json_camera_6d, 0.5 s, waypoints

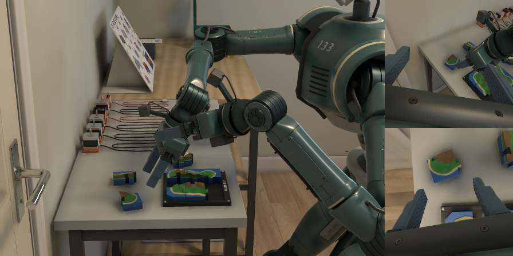R -99 110 1401, -48 85 24, -18 -36 92, 69. L -21 5 1194, -72 17 67, 65 -17 74, 110. Base. Camera 673, 0 -94 -35
{"right": {"position": [-0.099, 0.110, 1.401], "rotation": [-0.860, -0.394, -0.324, -0.181, -0.358, 0.916], "gripper": 0.069}, "left": {"position": [-0.021, 0.005, 1.194], "rotation": [-0.241, -0.970, -0.019, 0.647, -0.175, 0.742], "gripper": 0.110}, "base": [0.000, 0.000, 0.000]}

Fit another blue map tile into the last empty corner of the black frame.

{"right": {"position": [-0.145, 0.127, 1.393], "rotation": [-0.905, -0.197, -0.377, -0.296, -0.345, 0.890], "gripper": 0.069}, "left": {"position": [-0.021, 0.004, 1.194], "rotation": [-0.241, -0.970, -0.019, 0.647, -0.175, 0.742], "gripper": 0.110}, "base": [0.000, 0.000, 0.000]}
